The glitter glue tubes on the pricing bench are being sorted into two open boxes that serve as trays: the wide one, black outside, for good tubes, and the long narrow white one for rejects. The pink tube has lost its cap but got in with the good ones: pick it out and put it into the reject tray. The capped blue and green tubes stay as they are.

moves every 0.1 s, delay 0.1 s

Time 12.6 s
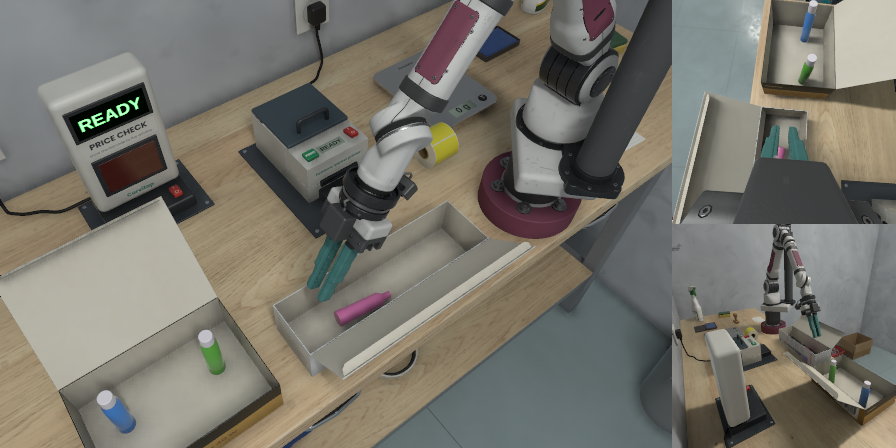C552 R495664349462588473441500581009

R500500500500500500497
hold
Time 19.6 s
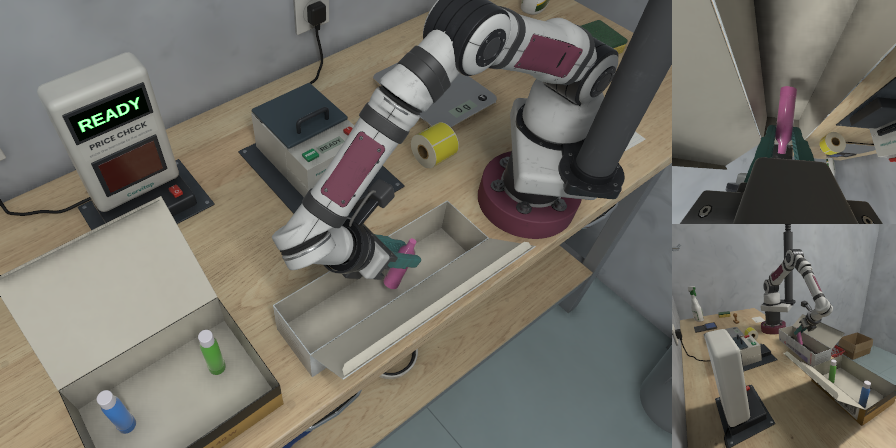C552 R528675372559568544440500580023

R508496507510500488500
R508498507509501488500
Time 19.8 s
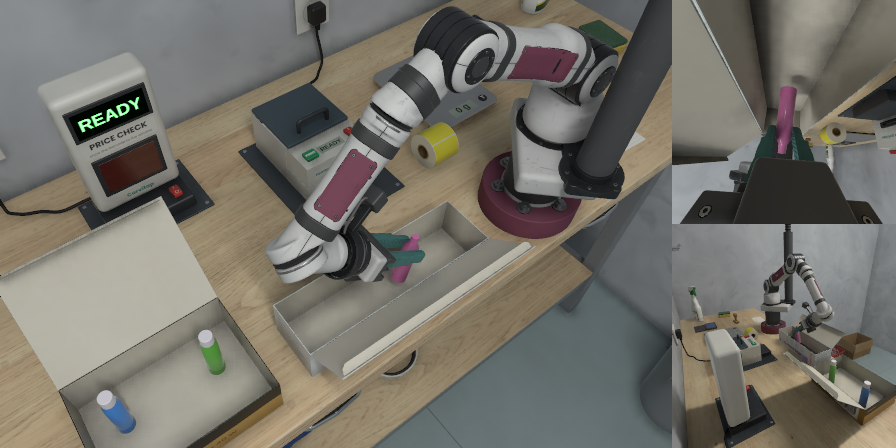C552 R530673374564559548440500580023

R508501507507500490500
R508505506506500492500
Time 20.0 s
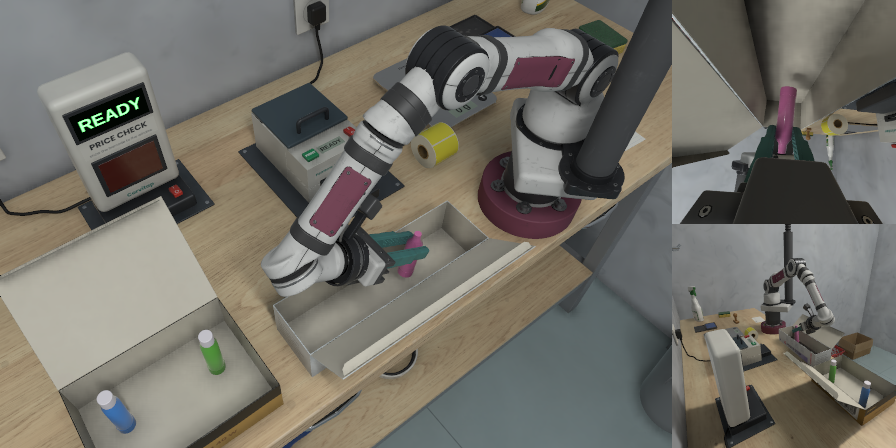C552 R532673376570548552441500580023

R506511505
R504515504501500498500
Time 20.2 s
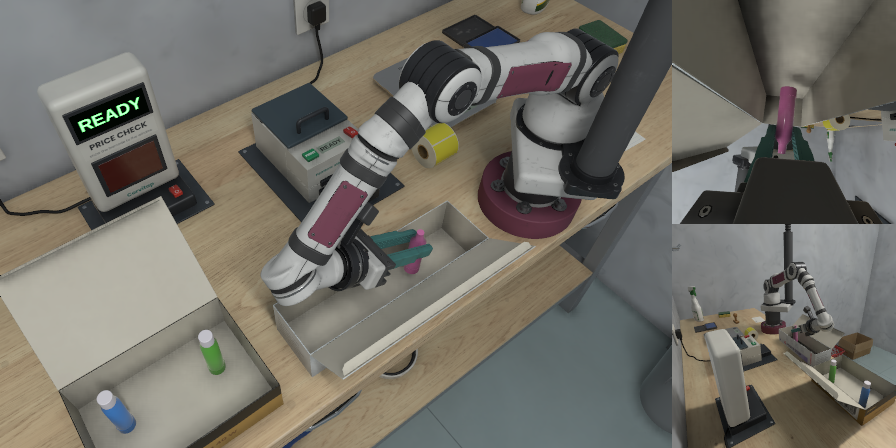C552 R533674377572543554440500580023

R502513502
R501509501
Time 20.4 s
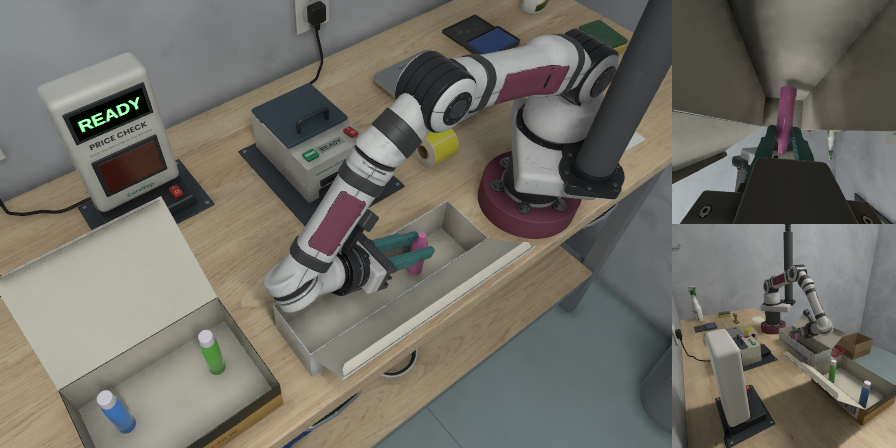C552 R534677378573542554440500580023

R500505500
hold
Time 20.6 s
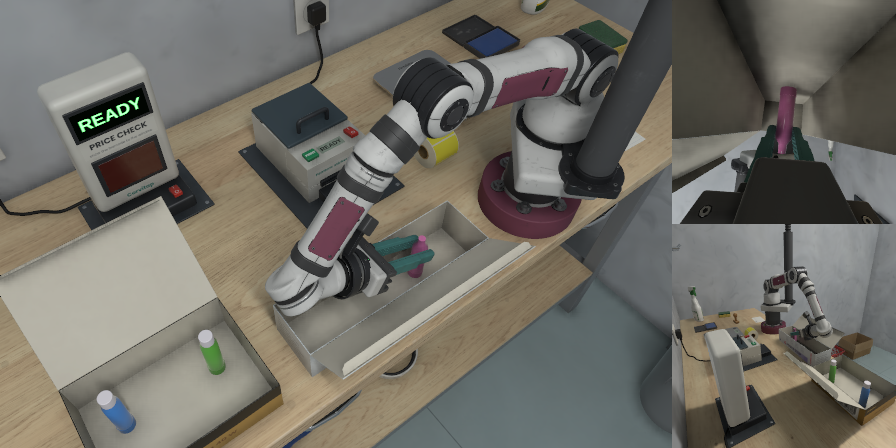C552 R534679378573542554440500580023

hold
hold
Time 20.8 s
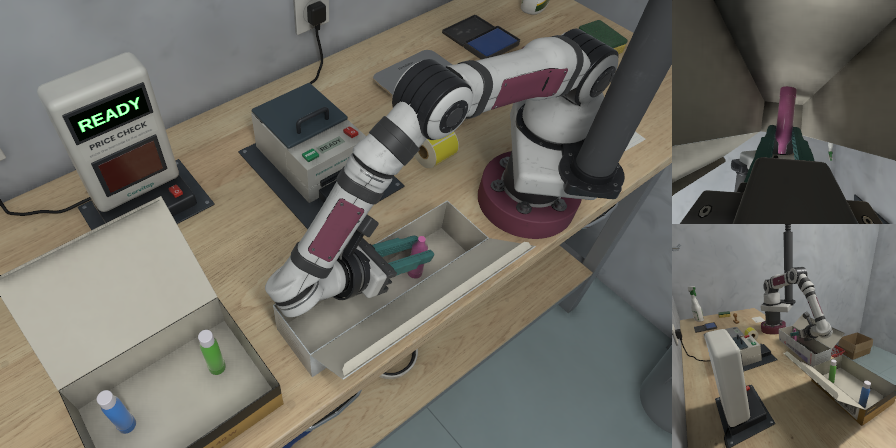C552 R534679378573542554440500580023

R500501500500500501513
hold
hold
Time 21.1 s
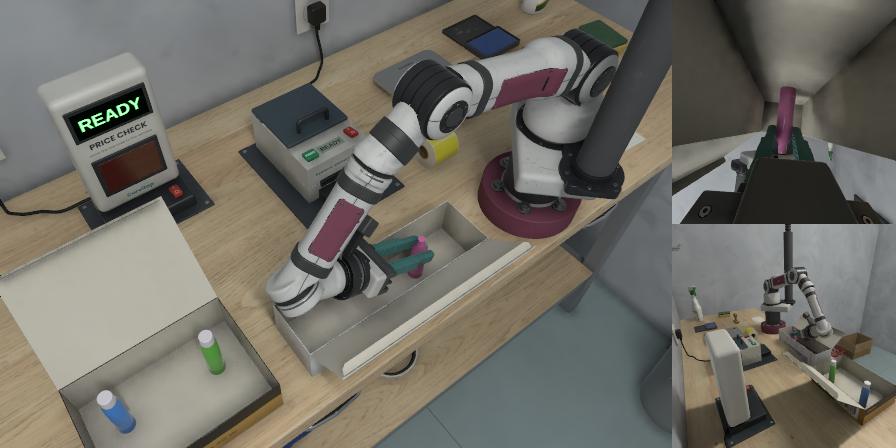C552 R534679378573542554440499580034

hold
R500495500
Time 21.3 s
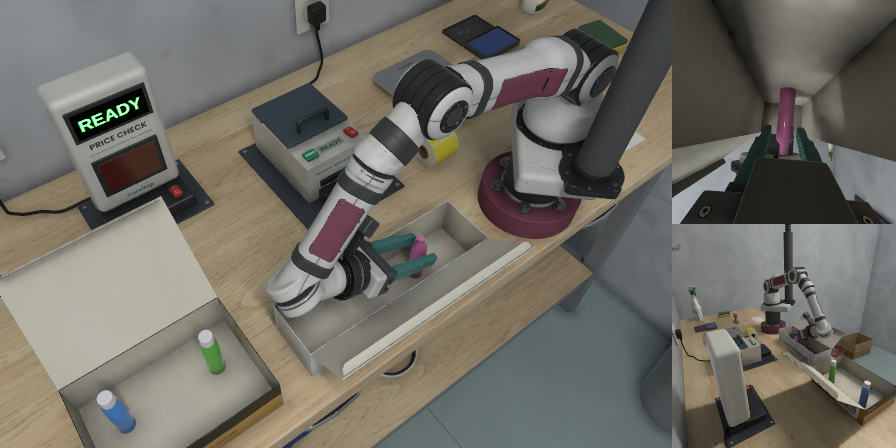C552 R534679378573542554440499580036

R500487500
R500474500500500500508
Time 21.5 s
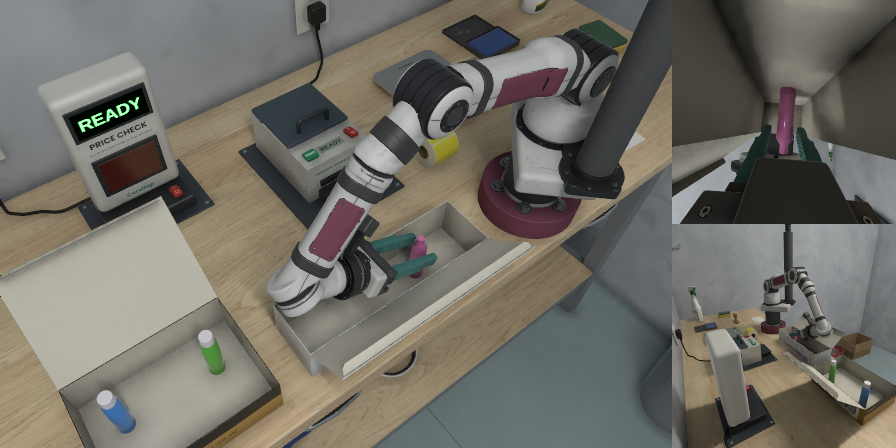C552 R534679378573542554440499580036

R500459499
R500451500500500499524
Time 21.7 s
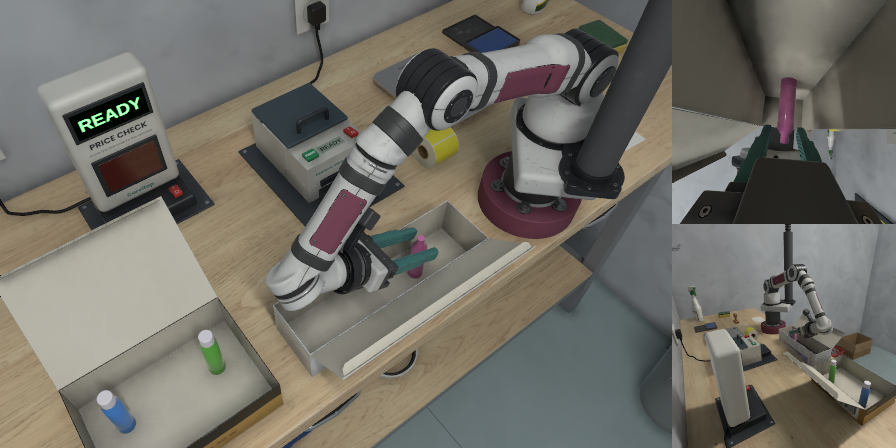C552 R534672378572543554440499580043

R500451500
R500459500
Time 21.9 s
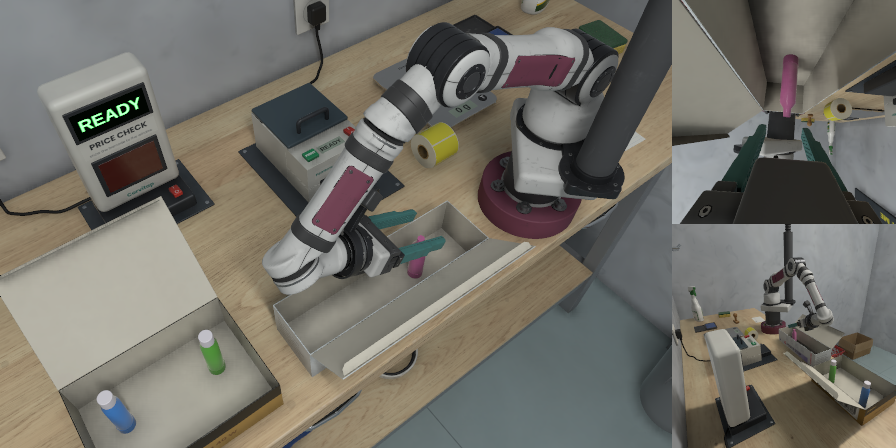C552 R534661378572543554440500580060

R500471500
R501483500
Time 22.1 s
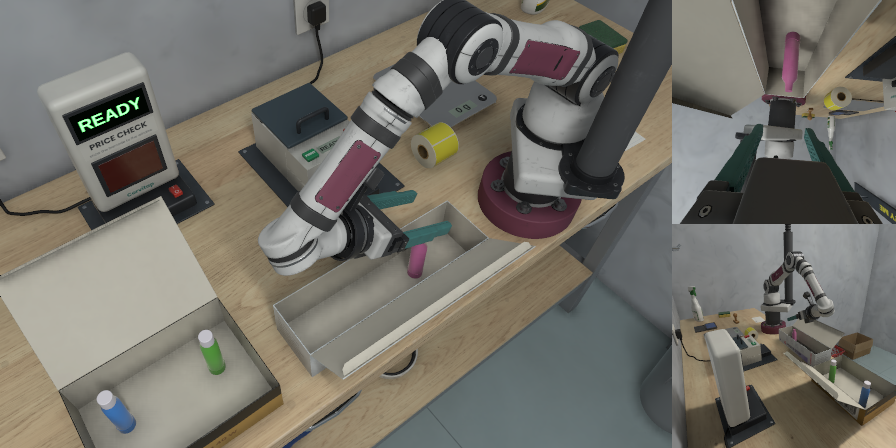C552 R534655378572543554440500580060

hold
hold
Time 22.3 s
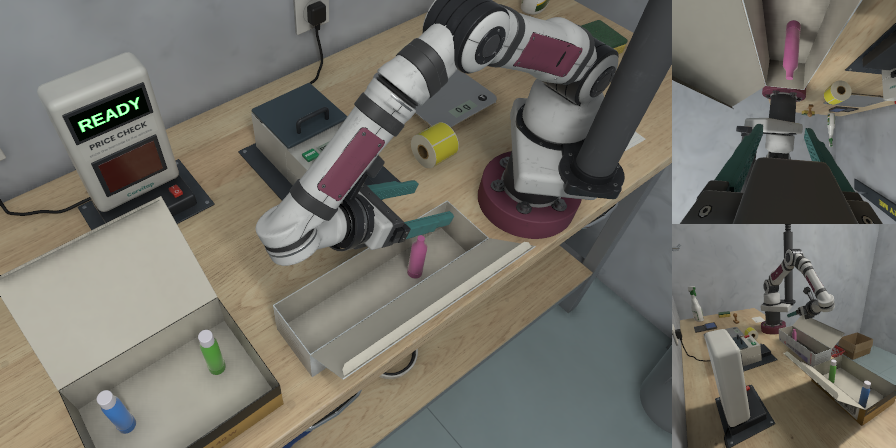C552 R534651378573543554440500580060

hold
hold
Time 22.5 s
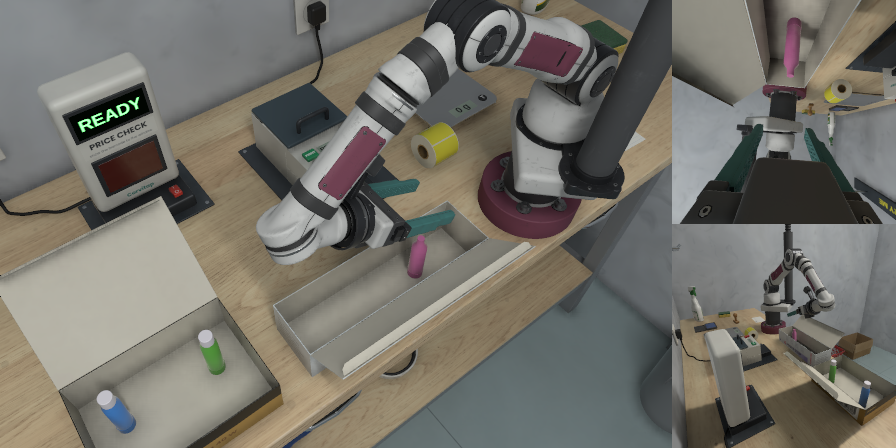C552 R534651378573542554440500580060

hold
hold
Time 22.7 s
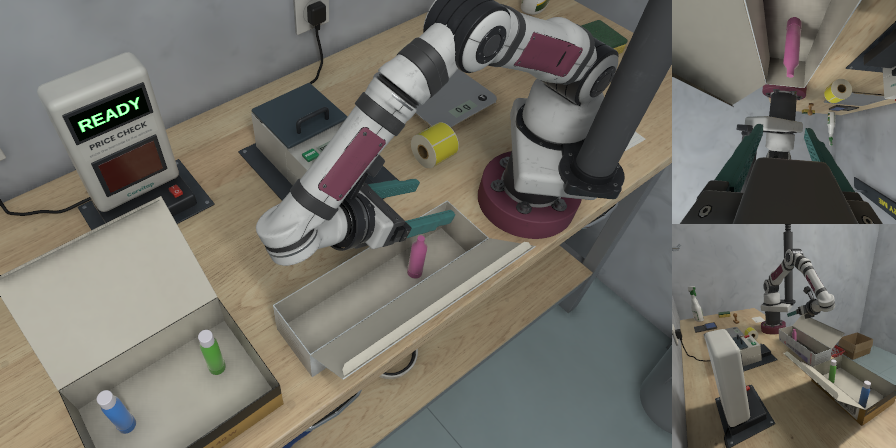C552 R534651378573542554440500580060

hold
hold
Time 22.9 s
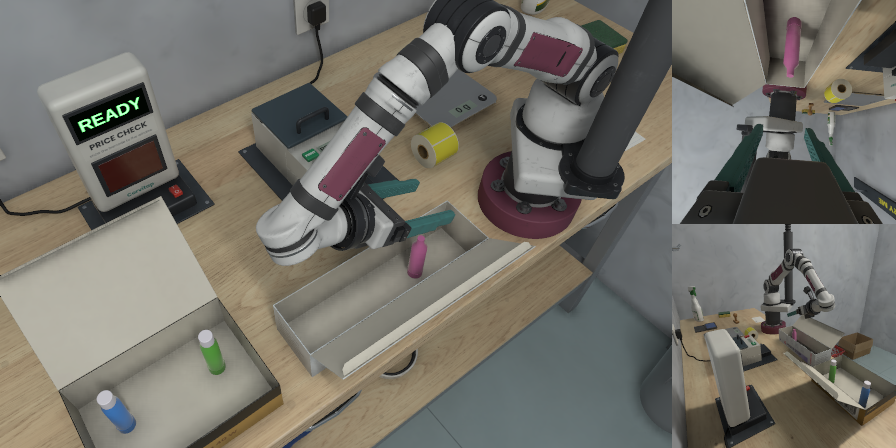C552 R534651378573542554440500580060

hold
hold
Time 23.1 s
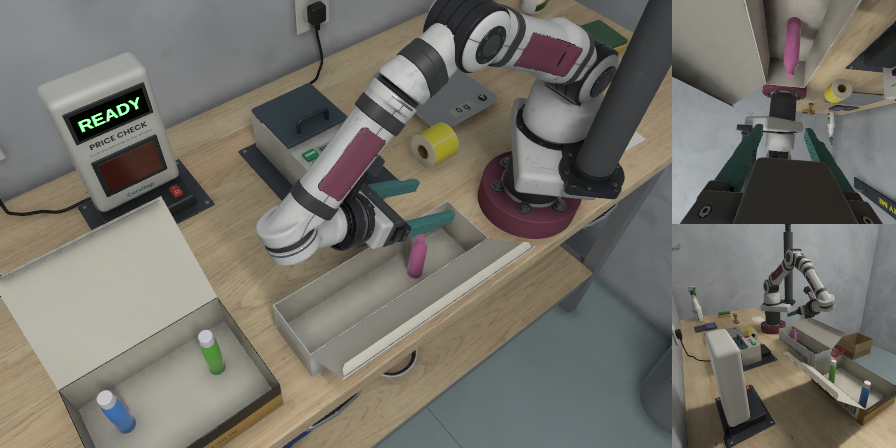C552 R534651378573542554440500580060

hold
hold
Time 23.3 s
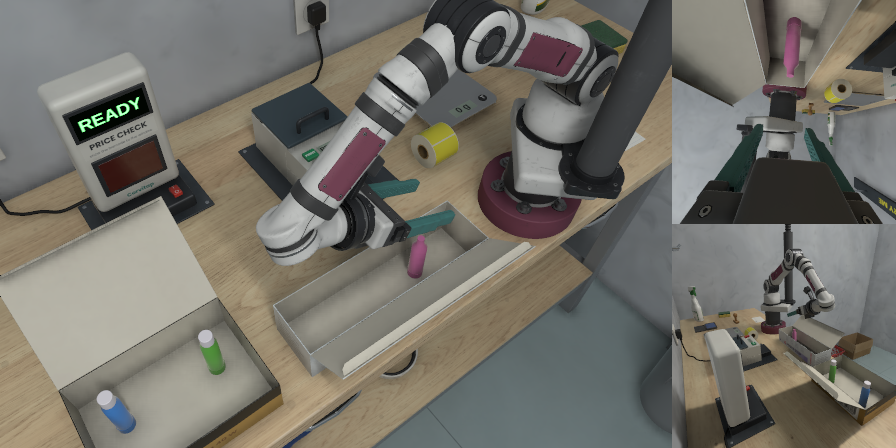C552 R534651378573542554440500580060

done
